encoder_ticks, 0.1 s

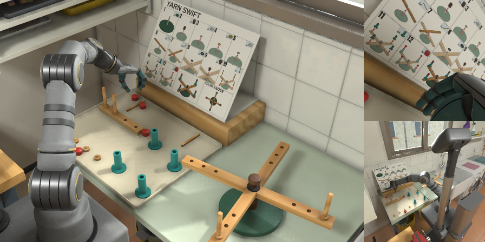R joints -42 37 1 79 -51 55 93, 534 290 153, 12 -5 -99, 92 -38 13, 26, tips 13 20 105, 18 59 106, 3 58 105. Torso joints 579. Base. Camera -265 -717 991, 57 56 -61, 70 -72 0
1567,2465,2059,2946,1463,2676,3103,26,13,20,105,18,59,106,3,58,105,579,0,0,2048

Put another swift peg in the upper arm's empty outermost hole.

1498,2543,2073,2852,1459,2732,3132,26,13,20,105,18,59,106,3,58,105,579,0,0,2048
